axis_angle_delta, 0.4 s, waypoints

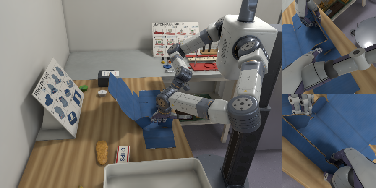R 388 37 19, -12 -5 -99, 97 22 -13, 0, tips 18 48 121, 24 61 122, 5 59 120, -12 100 122, -28 99 105. L 416 295 52, -4 32 -95, -14 94 32, 96, tips 122 -1 32, 27 -143 97, 4 -152 102, -17 -145 98, -40 -123 85. Base. Camera 498 1186 797, 4 -86 -51, -100 -5 1

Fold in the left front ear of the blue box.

right position: -0.4 -0.1 -1.2; rotation: 0.16 0.99 0.04 4.6; thumb: 0.3 2.6 -1.7; index: -0.2 -1.4 -0.6; middle: 0.0 -1.2 -0.6; ring: 0.1 -0.5 0.2; little: 0.0 0.1 0.0
left position: 0.5 -5.5 1.8; rotation: 0.62 0.05 -0.78 15.0; thumb: 0.0 0.1 0.0; index: 0.0 0.0 0.0; middle: 0.0 -0.1 -0.1; ring: 0.0 0.1 0.0; little: -0.1 -0.1 -0.1
base: 0.0 0.0 0.0
